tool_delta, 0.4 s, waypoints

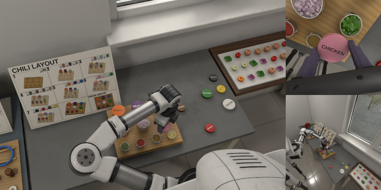R 117 1057 535, 0 100 0, 55 0 84, 58. Base. Camera 1165, 2 84 54, 100 -3 0

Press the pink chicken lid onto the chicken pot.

R609434485500500500490 B500500500
